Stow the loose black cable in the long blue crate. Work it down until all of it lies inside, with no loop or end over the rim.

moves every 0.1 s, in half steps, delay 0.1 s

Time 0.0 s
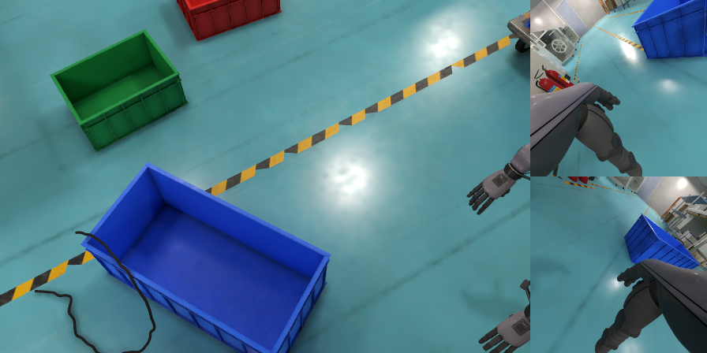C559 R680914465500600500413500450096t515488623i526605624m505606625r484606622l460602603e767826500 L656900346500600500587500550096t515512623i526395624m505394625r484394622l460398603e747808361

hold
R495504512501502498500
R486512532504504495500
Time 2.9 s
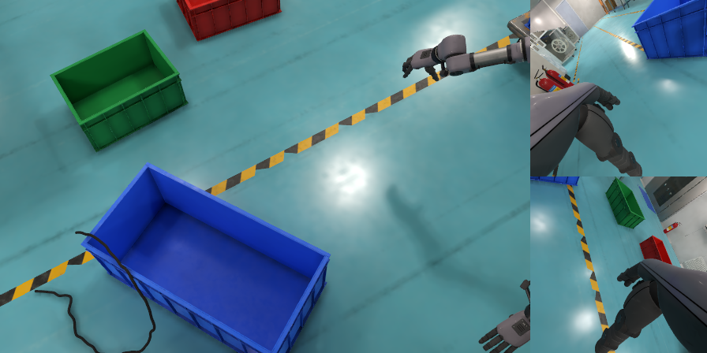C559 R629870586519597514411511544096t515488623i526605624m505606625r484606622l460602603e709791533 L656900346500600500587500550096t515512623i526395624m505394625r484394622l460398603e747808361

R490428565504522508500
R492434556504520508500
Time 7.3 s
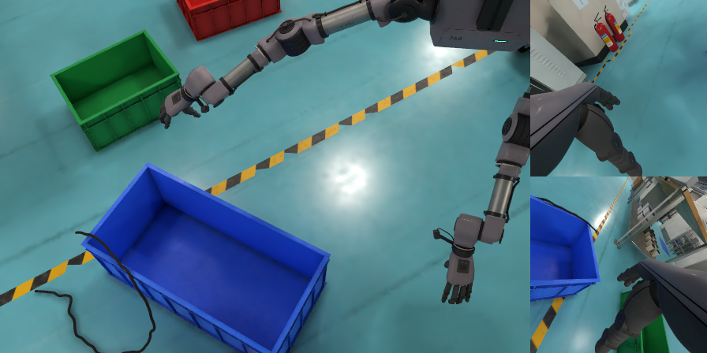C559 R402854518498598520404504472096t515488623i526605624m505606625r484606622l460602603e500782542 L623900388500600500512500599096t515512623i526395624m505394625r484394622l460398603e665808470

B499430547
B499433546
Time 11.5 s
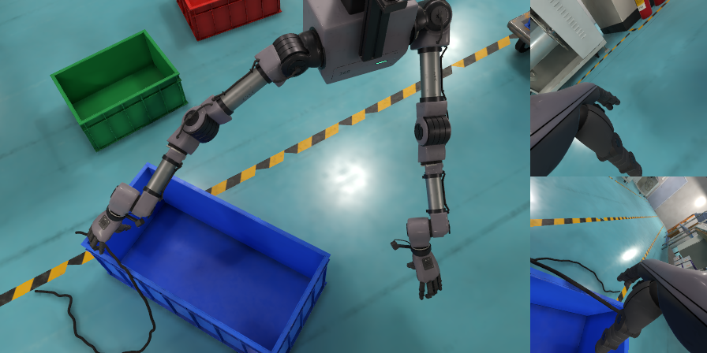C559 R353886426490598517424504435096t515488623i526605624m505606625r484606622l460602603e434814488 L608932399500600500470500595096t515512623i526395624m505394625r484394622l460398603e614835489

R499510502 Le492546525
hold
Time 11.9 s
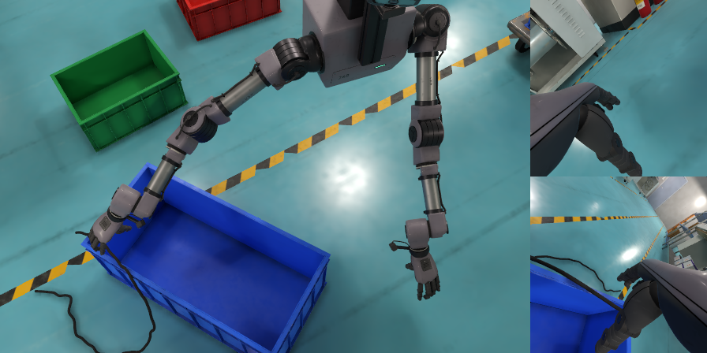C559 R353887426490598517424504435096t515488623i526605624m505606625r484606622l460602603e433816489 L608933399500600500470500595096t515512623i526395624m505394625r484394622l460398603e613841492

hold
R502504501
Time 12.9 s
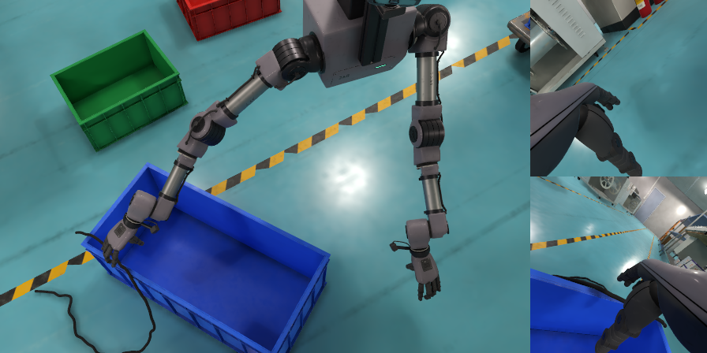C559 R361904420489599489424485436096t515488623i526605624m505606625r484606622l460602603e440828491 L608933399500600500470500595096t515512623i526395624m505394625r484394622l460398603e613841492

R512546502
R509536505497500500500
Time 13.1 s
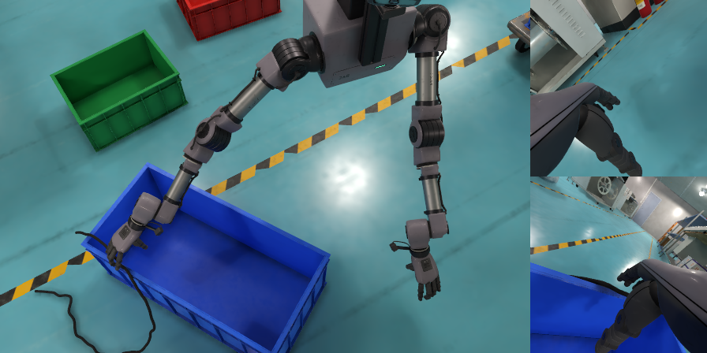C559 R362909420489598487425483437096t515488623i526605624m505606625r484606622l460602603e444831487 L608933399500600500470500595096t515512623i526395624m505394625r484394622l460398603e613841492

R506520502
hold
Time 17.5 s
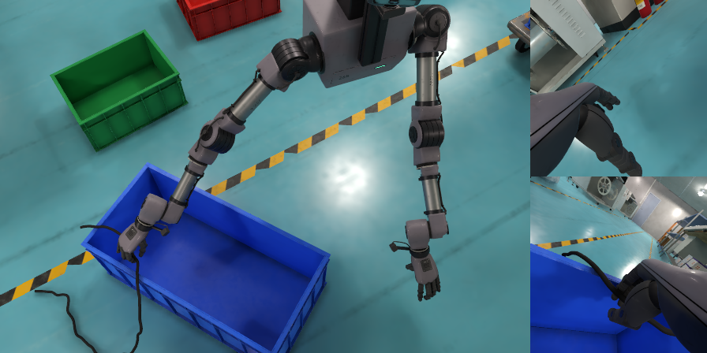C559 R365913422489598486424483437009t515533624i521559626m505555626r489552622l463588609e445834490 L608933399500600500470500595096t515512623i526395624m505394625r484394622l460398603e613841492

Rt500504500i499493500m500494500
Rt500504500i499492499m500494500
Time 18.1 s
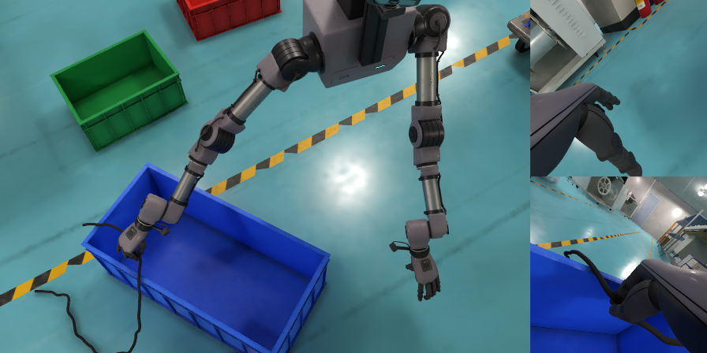C559 R365914422489598486424483437000t515538625i521552626m505547626r489547622l463588609e445834490 L608933399500600500470500595096t515512623i526395624m505394625r484394622l460398603e613841492

R497492500t500506498i500494498m500498499
R491472495504502498500t502519493i499487495m500494497
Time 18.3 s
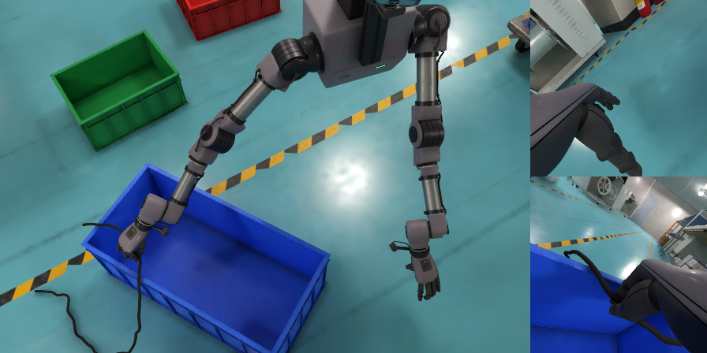C559 R365913422489598486424483437000t515539625i521553626m505548626r489547622l463588609e444833491 L608933399500600500470500595096t515512623i526395624m505394625r484394622l460398603e613841492

R488446487507502498500t503530486i498480492m500491495l500499500
R489420475510502498500t504534482i498478490m500490494
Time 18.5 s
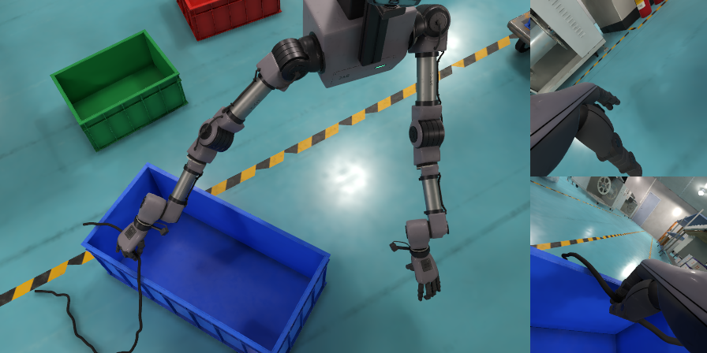C559 R364910421490599488424484437000t515540625i521551626m505546625r489547622l463588609e441830493 L608933399500600500470500595096t515512623i526395624m505394625r484394622l460398603e613841492

R494404466510500498500l500499500
R502400457m500492495
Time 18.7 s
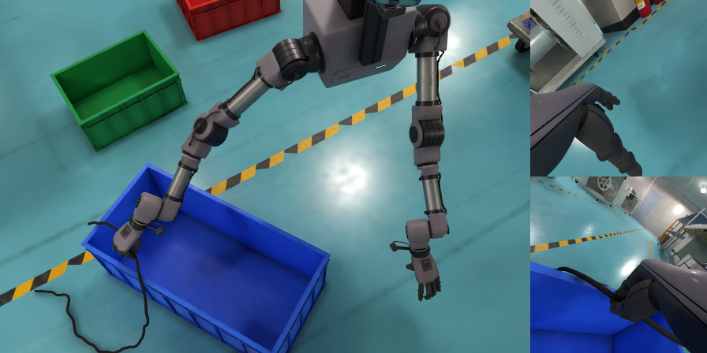C559 R363901418490599491423487437000t516542624i521550626m505545625r489547622l464584610e435824496 L608933399500600500470500595096t515512623i526395624m505394625r484394622l460398603e613841492

R506402453
R506416458
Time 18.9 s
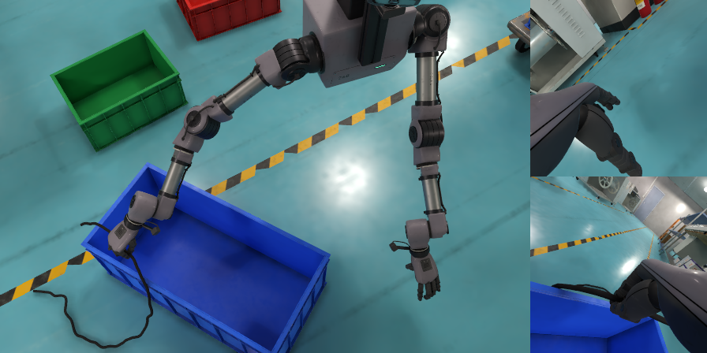C559 R363890414490599493423488437000t516542624i521550626m505545624r489547622l464583611e431817496 L608933399500600500470500595096t515512623i526395624m505394625r484394622l460398603e613841492

R506428465499500502500
R503448474
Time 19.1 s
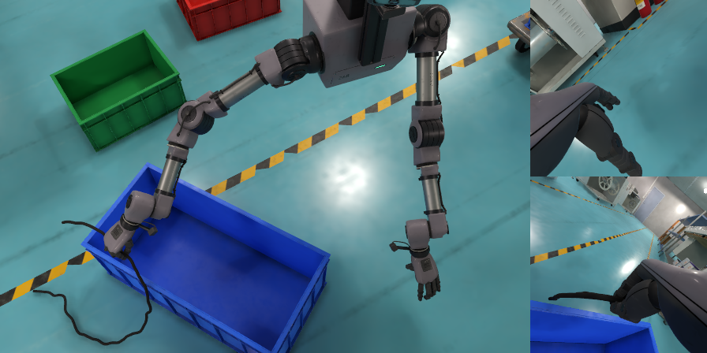C559 R364882409490599493423488437000t516542624i521550626m505545624r489547622l464583611e429811496 L608933399500600500470500595096t515512623i526395624m505394625r484394622l460398603e613841492

R503464481
R502484491
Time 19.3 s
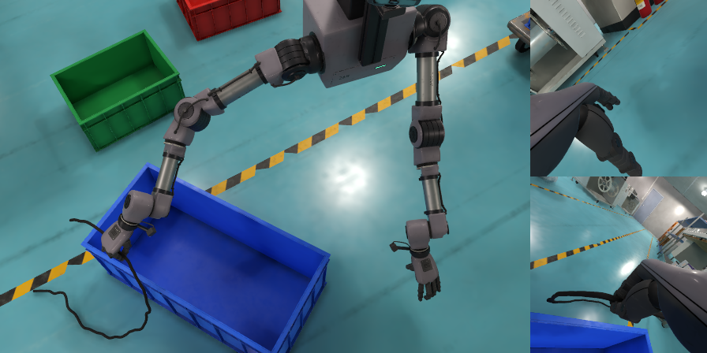C559 R364877407490599492423487437000t516542624i521550626m505544624r489547622l464583611e428809495 L608933399500600500470500595096t515512623i526395624m505394625r484394622l460398603e613841492

hold
hold
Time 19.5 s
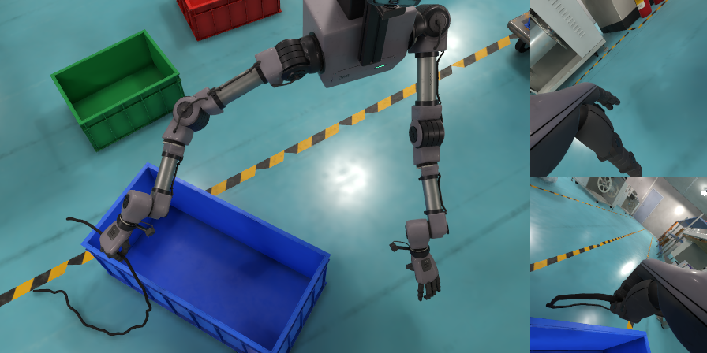C559 R365875406490599492423487437000t516542624i521550626m505544624r489547622l464583611e428808495 L608933399500600500470500595096t515512623i526395624m505394625r484394622l460398603e613841492

hold
hold
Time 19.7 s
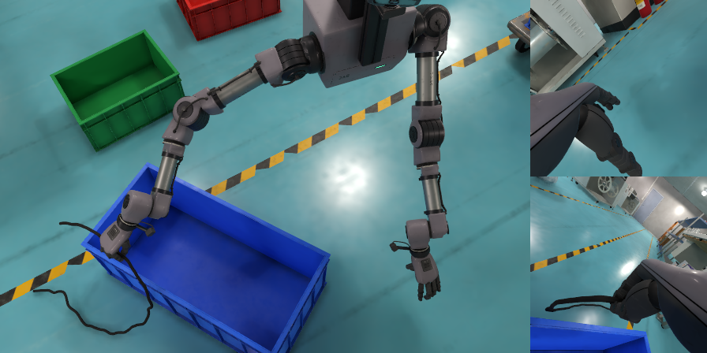C559 R365875406490599492423487437000t516542624i521550626m505544624r489547622l464583611e428808495 L608933399500600500470500595096t515512623i526395624m505394625r484394622l460398603e613841492

hold
hold
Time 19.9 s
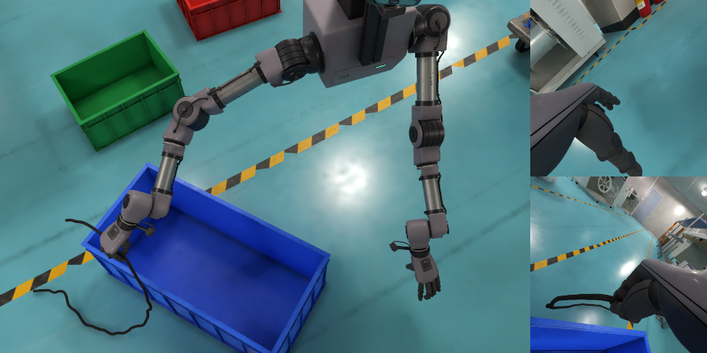C559 R365875406490599492423487437000t516542624i521550626m505544624r489547622l464583611e428808495 L608933399500600500470500595096t515512623i526395624m505394625r484394622l460398603e613841492

hold
hold
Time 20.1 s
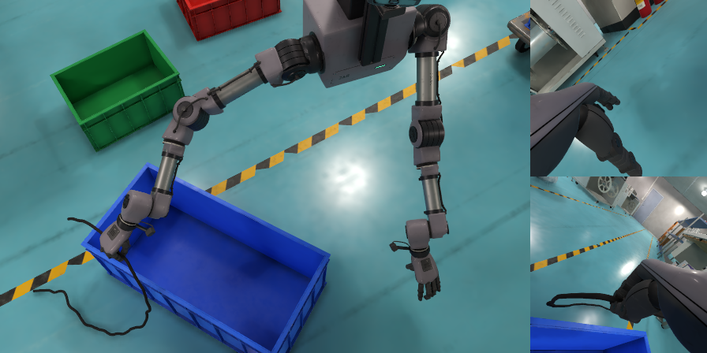C559 R365875406490599492423487437000t516542624i521550626m505544624r489547622l464583611e428808495 L608933399500600500470500595096t515512623i526395624m505394625r484394622l460398603e613841492

hold
hold
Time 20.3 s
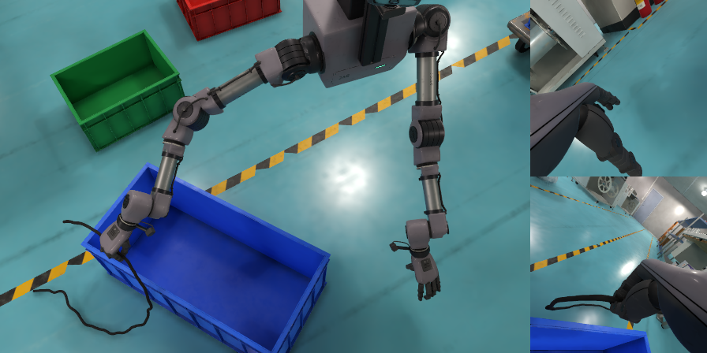C559 R365875406490599492423487437000t516542624i521550626m505544624r489547622l464583611e428808495 L608933399500600500470500595096t515512623i526395624m505394625r484394622l460398603e613841492

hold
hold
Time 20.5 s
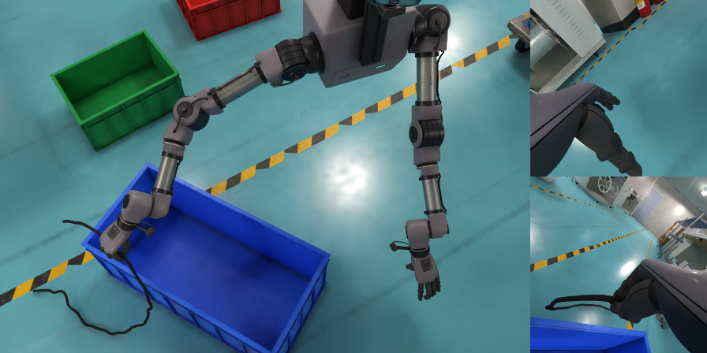C559 R365875406490599492423487437000t516542624i521550626m505544624r489547622l464583611e428808495 L608933399500600500470500595096t515512623i526395624m505394625r484394622l460398603e613841492

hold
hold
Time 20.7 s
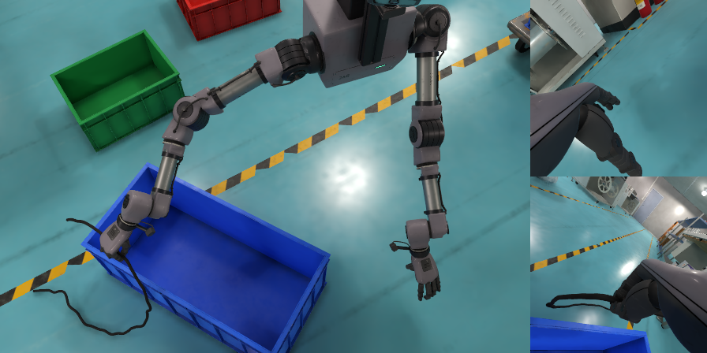C559 R365875406490599492423487437000t516542624i521550626m505544624r489547622l464583611e428808495 L608933399500600500470500595096t515512623i526395624m505394625r484394622l460398603e613841492

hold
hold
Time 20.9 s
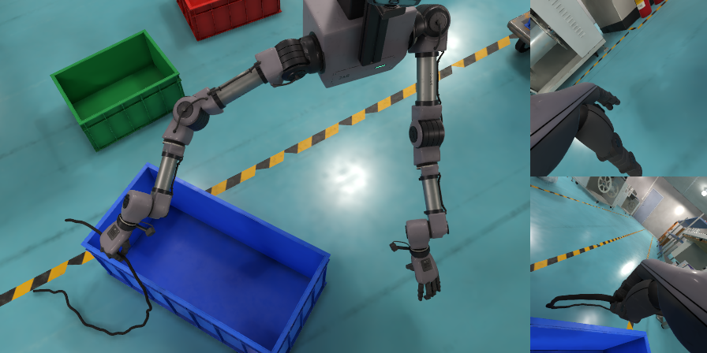C559 R365875406490599492423487437000t516542624i521550626m505544624r489547622l464583611e428808495 L608933399500600500470500595096t515512623i526395624m505394625r484394622l460398603e613841492

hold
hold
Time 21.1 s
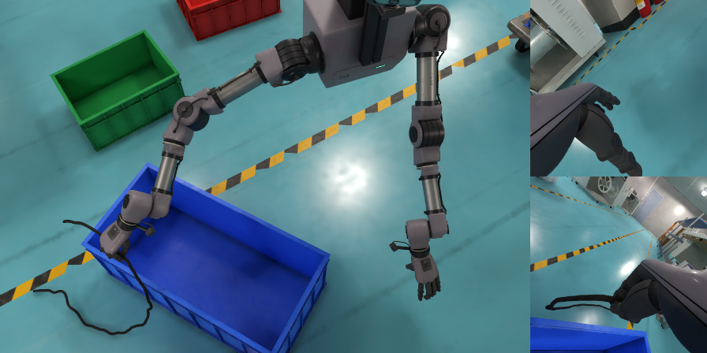C559 R365875406490599492423487437000t516542624i521550626m505544624r489547622l464583611e428808495 L608933399500600500470500595096t515512623i526395624m505394625r484394622l460398603e613841492

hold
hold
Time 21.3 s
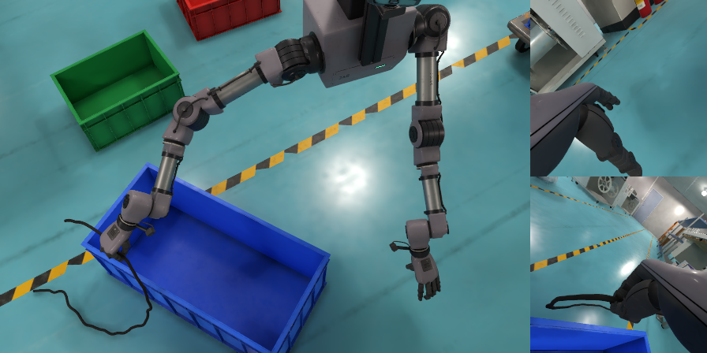C559 R365875406490599492423487437000t516542624i521550626m505544624r489547622l464584611e428808495 L608933399500600500470500595096t515512623i526395624m505394625r484394622l460398603e613841492

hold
R502482486497502500500
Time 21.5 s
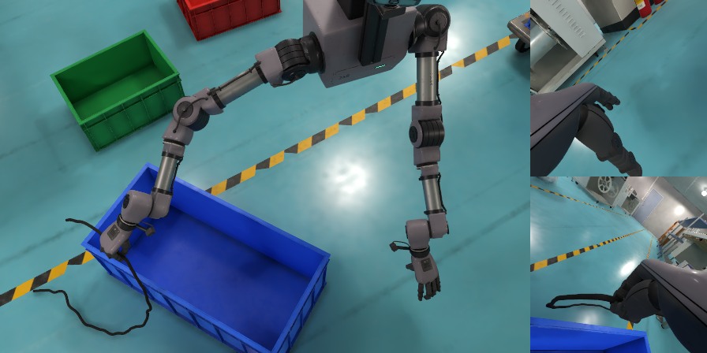C559 R365875406490599492423487437000t516542624i521550626m505544624r489547622l464584611e428808495 L608933399500600500470500595096t515512623i526395624m505394625r484394622l460398603e613841492

R503462469494504500500
R504438451492506501500
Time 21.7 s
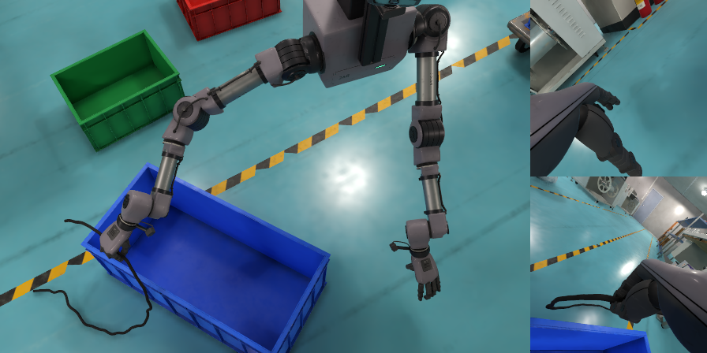C559 R365873405490599491423486438000t516542624i521550626m505544624r489547622l464584611e428808493 L608933400500600500470500595096t515512623i526395624m505394625r484394622l460398603e613841492

R506422443490508499500 L500500497
R508410441489510501500
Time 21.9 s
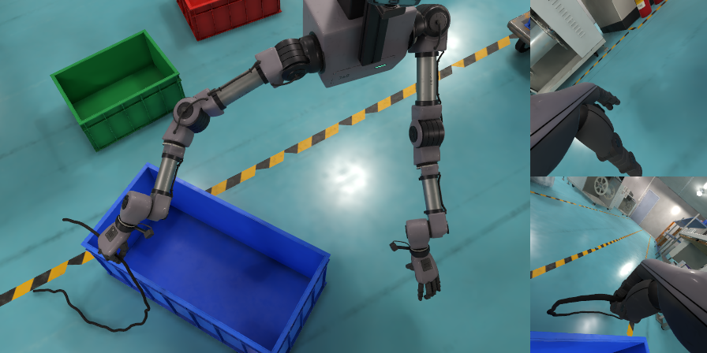C559 R366864397489599487421484441000t516542624i521550626m505544624r489547622l464584611e429807490 L608933399500600500470500595096t515512623i526395624m505394625r484394622l460398603e613841492

R510404445489510501500
R509402452487508500500
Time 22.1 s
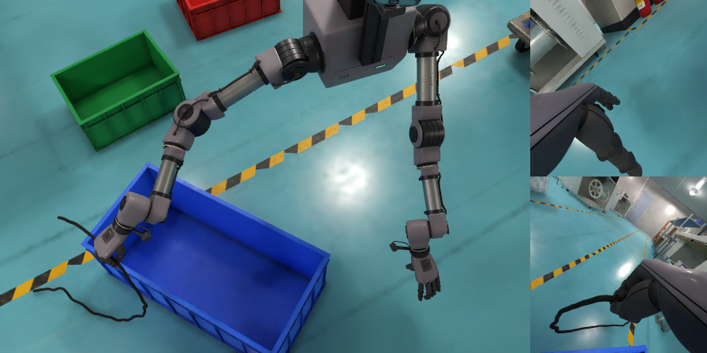C559 R366856393489598484419482444000t516542624i521550626m505544624r489547622l464584611e430806487 L608933399500600500470500595096t515512623i526395624m505394625r484394622l460398603e613841492

R508400457487506500500
R507396461487506500500
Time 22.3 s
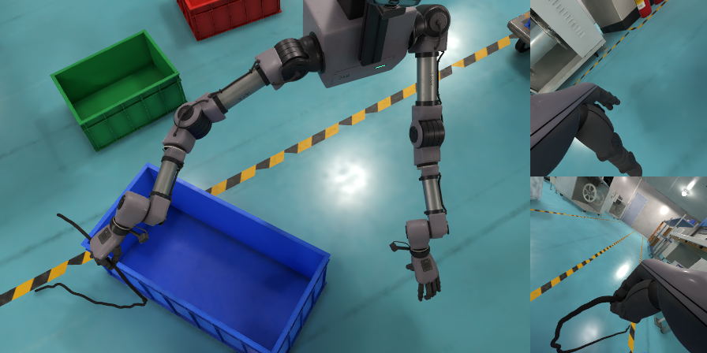C559 R367846388488597480418479447000t516542624i521550626m505544624r489547622l464584611e431804484 L608933399500600500470500595096t515512623i526395624m505394625r484394622l460398603e613841492

R507394467489506501500
R508392472489504501500
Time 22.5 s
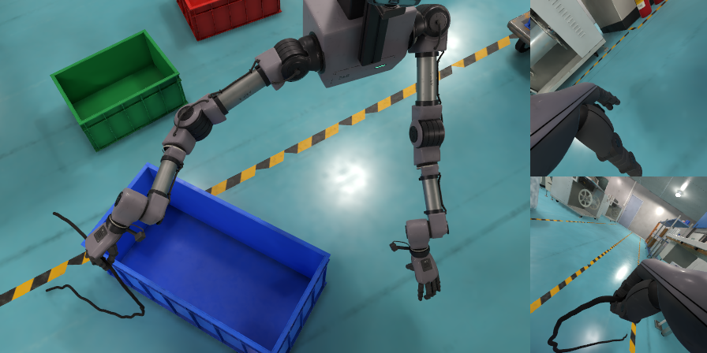C559 R368832383488596475416476451000t516542624i521550626m505544624r489547622l464584610e432803481 L608933399500600500470500595096t515512623i526395624m505394625r484394622l460398603e613841492

R505392478487504502500
R504390485489504504500
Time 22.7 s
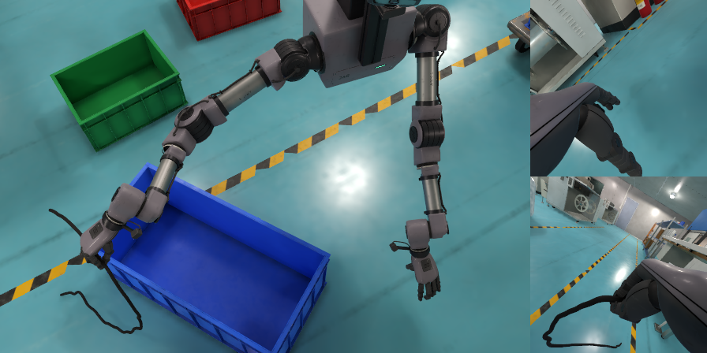C559 R369823381487595472416475452000t516542624i521550626m505544624r489547622l464584610e432800478 L608933399500600500470500595096t515512623i526395624m505394625r484394622l460398603e613841492

R502388491489502504500
R503388497488502505500
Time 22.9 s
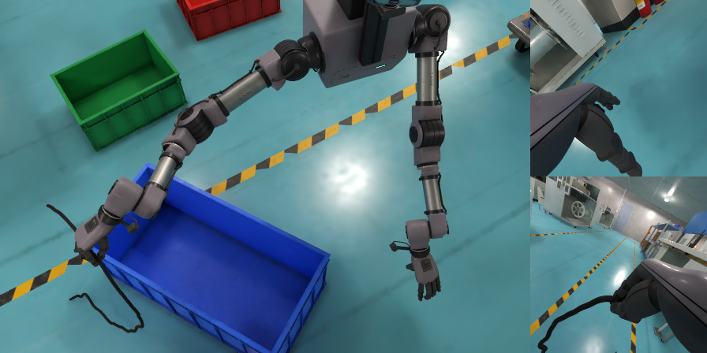C559 R369812380485594469416472454000t516542624i521550626m505544624r489547622l464584610e433798476 L608933399500600500470500595096t515512623i526395624m505394625r484394622l460398603e613841492

R502388501486502507500
R499388507489502507500
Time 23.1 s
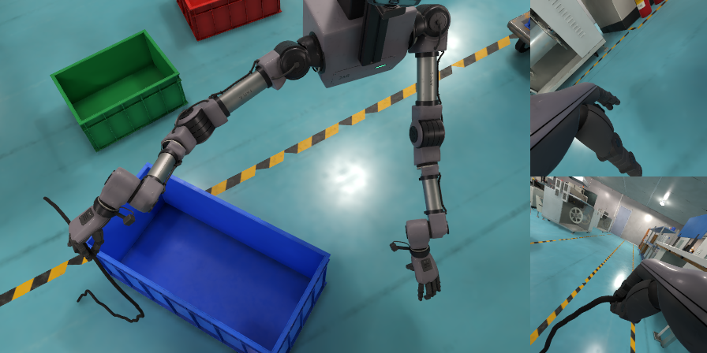C559 R369797379483591463416467457000t516542624i521550626m505544624r489547622l464585610e433795474 L608933399500600500470500595096t515512623i526395624m505394625r484394622l460398603e613841492

R500392513489502507500
R501392517488500508500
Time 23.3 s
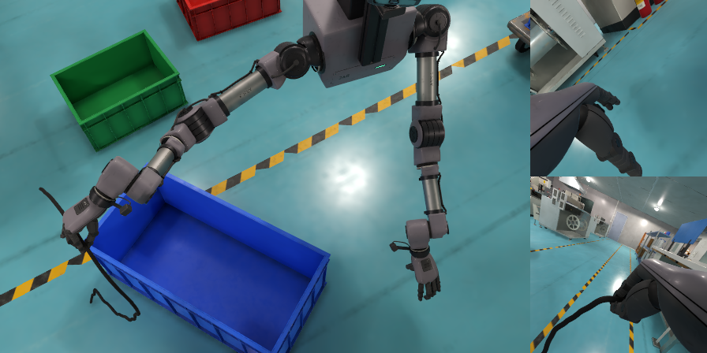C559 R369788380481590461416465458000t516542624i521550626m505544624r489547622l464585610e435793472 L608933400500600500470500595096t515512623i526395624m505394625r484394622l460398603e613841492

R500388521488500511500
R502392525488500511500
